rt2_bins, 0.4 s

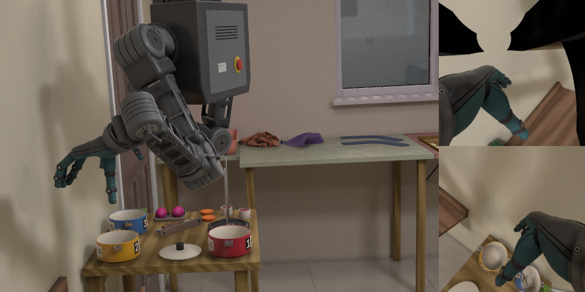R 244 78 312, -12 -8 -99, 86 49 -14, 72, tips 15 -12 123, 16 105 124, 6 44 76, -10 40 71. L 2 541 362, 27 -1 -96, -96 0 -27, 96, tips 15 12 123, 21 -106 124, 4 -106 125, -12 -107 122. Base. Camera -773 1516 671, 42 -89 -19, -90 -42 -6

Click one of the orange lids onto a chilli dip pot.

0 127 121 123 130 128 137 106 128 137 129 128 119 128 128 128 128 128 128 127 128 128 128 128 128 128 0 128 128 128 128 128 128 128 128 128 128 128 128 128 128 128
